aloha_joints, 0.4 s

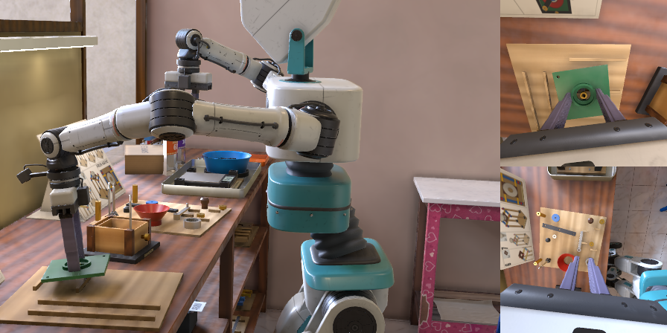R joints 124 73 -97 110 -72 110 -37, 370 -370 274, 0 0 -100, -97 24 0, 22. L joints 101 28 -119 67 -67 79 38, 549 232 67, -12 0 -99, 11 -99 -1, 61. Torso joints 319. Base. Camera 170 1712 573, 1 -98 -19, -100 -1 3
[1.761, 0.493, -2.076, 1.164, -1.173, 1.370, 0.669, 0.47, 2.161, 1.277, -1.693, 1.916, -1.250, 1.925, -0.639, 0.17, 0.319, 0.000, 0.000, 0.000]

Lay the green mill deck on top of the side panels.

[1.904, 0.467, -2.033, 1.211, -1.109, 1.480, 0.948, 0.37, 2.160, 1.278, -1.693, 1.916, -1.250, 1.924, -0.640, 0.17, 0.319, 0.000, 0.000, 0.000]
